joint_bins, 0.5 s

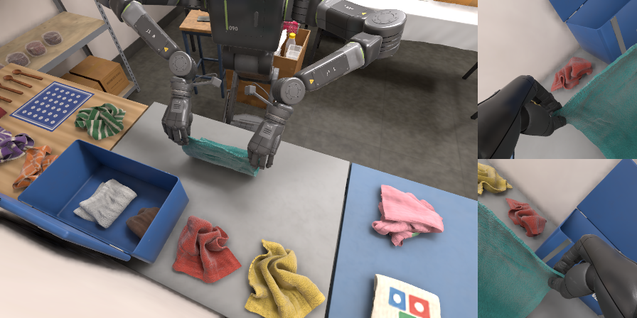R joints 118 22 -125 99 55 -51 94, 584 -67 945, 17 1 -99, 98 7 17, 1, tips 14 36 125, 17 52 126, 4 51 126, -13 47 122, -28 49 109. L joints 107 42 -112 96 60 -41 56, 609 163 945, 16 -5 -99, -95 27 -17, 0, tips 14 -39 125, 19 -52 126, 5 -51 126, -13 -48 121, -27 -49 109. Torso joints 262. Base. Camera 969 207 1514, -53 -14 -84, -25 97 0

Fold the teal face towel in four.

113 128 135 114 123 130 118 0 128 128 128 128 128 128 128 128 128 128 128 128 128 128 128 120 120 127 112 128 136 124 0 128 128 128 128 128 128 128 128 128 128 128 128 128 128 128 128 128 128 128
